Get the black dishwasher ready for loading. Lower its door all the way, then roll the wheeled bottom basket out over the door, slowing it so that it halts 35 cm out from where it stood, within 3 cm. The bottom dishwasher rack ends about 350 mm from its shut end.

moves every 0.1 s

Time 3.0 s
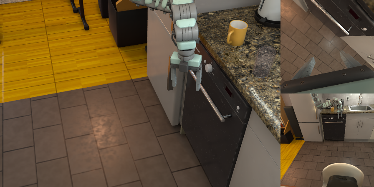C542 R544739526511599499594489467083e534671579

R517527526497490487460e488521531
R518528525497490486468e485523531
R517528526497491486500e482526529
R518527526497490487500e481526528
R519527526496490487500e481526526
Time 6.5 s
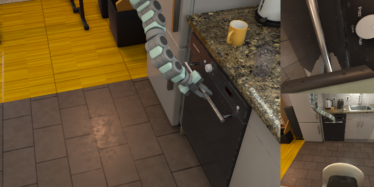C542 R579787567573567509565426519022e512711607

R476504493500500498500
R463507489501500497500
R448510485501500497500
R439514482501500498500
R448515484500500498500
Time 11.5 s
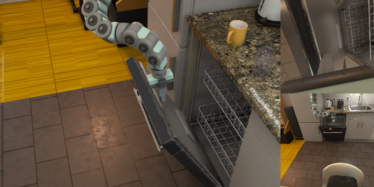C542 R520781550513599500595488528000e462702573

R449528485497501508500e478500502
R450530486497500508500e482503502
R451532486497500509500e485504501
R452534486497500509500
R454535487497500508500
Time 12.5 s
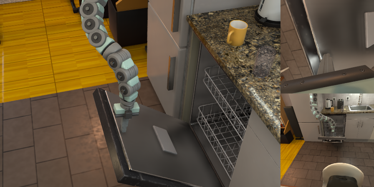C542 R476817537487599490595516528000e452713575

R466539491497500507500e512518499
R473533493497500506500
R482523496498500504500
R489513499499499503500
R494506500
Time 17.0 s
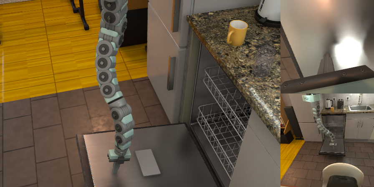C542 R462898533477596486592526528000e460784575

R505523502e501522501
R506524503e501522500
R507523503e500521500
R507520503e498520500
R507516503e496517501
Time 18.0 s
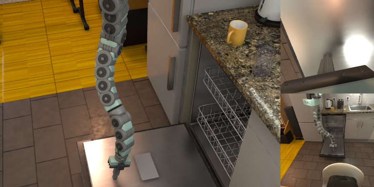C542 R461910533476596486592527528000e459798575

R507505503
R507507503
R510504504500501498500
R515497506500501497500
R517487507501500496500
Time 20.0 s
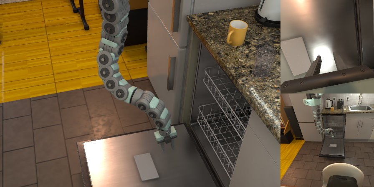C542 R539887565519598502594482528042e475796584

R549493521503500492500
R551492521503499492500
R551492521503499493500
R550493521503500492500
R551492521503500492500e527500506
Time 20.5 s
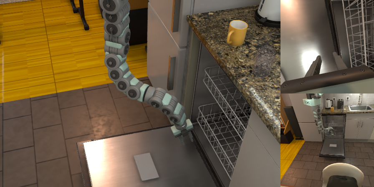C542 R566883576533594507590467527042e491798589

R549493521503500492500
R548493521503500493500
R549492521503500492500
R546492520503500492500
R537495517503500494500
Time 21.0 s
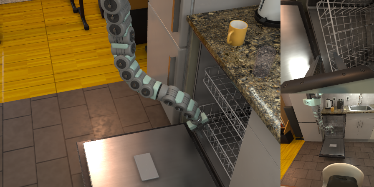C542 R592880588544589513585454525042e507797593

R527495511502500496500
R517497506501500497500
R506500504
hold
hold
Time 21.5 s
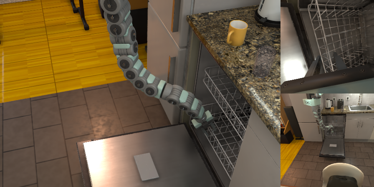C542 R598878590548587514583450524042e513797594

hold
hold
hold
R503505500
R507512501
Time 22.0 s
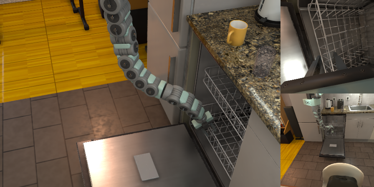C542 R599880590547587514583450524042e513797594

R512518502
R514522503500500500490
R511518502
R507511500
R502506500
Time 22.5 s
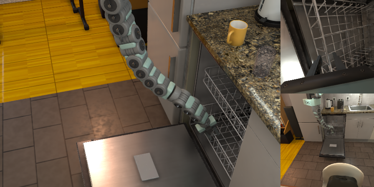C542 R605889591548587514583450524037e524796594

hold
hold
R500500500500500500468
R500500500
hold
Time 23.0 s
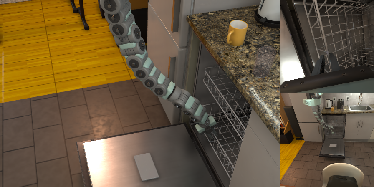C542 R604889591547587514583451524019e524796594

hold
hold
R497500500
R491500498
R481500495
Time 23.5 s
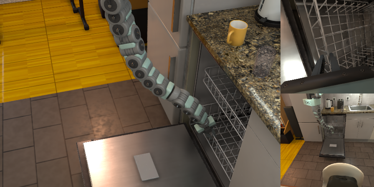C542 R601889590546588514584452524019e522796594

R472500492
R464500489e458510493
R458500487
R455500486
R455501486
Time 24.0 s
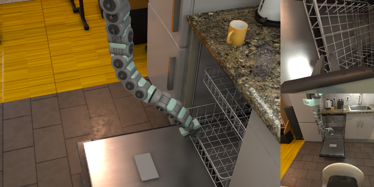C542 R578889584546588513584452524018e500801592

R455501486
R454501485
R453501485e456499490
R454501484
R453501484
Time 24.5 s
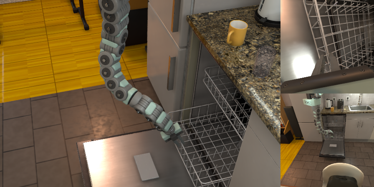C542 R552889576547587513584451524018e475801589

R453501484
R455501484
R458501485
R463501486e471493493
R468501488
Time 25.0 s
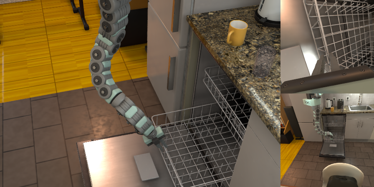C542 R529889569547587513584451524018e456798587

R474501489
R480501491
R488501493
R493501495
hold
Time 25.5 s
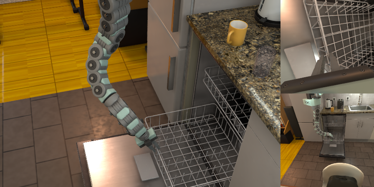C542 R520889567547587513584451524018e449795587

hold
hold
R502501497501499498512
hold
hold
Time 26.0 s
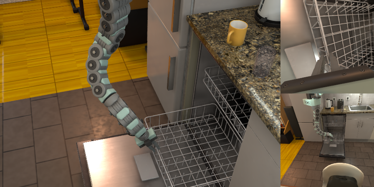C542 R520889567547587513584452525019e449795587

hold
R502500499501500499500
hold
R498497501500500499540
R496493498500500499540
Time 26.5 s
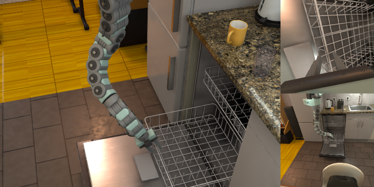C542 R520888566548587514583450524043e449796586

R491484497500500500540
R487474496500500500540
R483465495500500500533e477476495
R484457494e476470494
R485456495e479469496
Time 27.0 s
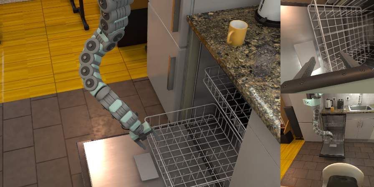C542 R513870563548587513583451525088e439785585

R487459497e483473500
R490468499e489482504
R492480499e494492506
R496488499e498498504
hold
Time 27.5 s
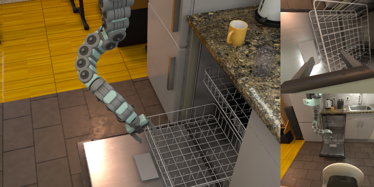C542 R508858563548587514583450524089e433776587

hold
hold
hold
hold
hold
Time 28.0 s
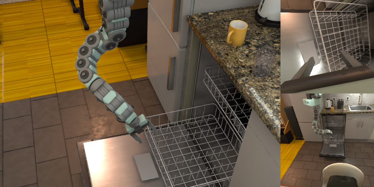C542 R508858563548587514583450524089e433776587

hold
hold
hold
hold
hold
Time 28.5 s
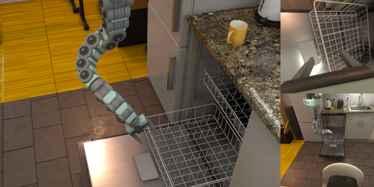C542 R508858563548587514583450524089e433776587

hold
hold
hold
hold
hold
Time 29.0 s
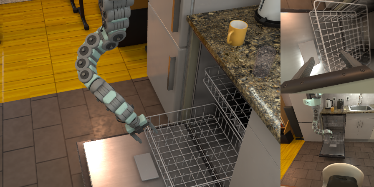C542 R508858563548587514583450524089e433776587

done
